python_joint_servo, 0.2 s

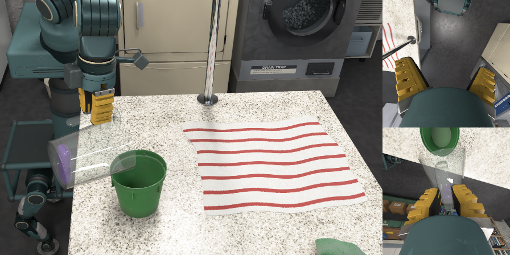R joints 46 22 -41 67 6 73 72, 180 -759 314, -9 -5 -99, 44 -90 0, 18. L joints -46 14 -4 95 -14 85 45, 393 -18 460, 0 0 -100, 0 100 0, 87. Torso joints 179. Camera 239 -1486 848, 14 77 -62, 99 -13 6
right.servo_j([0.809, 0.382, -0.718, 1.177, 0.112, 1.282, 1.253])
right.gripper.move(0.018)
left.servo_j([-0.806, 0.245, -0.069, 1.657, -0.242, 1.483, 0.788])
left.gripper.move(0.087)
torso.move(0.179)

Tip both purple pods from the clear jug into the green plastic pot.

right.servo_j([0.729, 0.380, -0.746, 1.203, 0.025, 1.259, 1.327])
right.gripper.move(0.007)
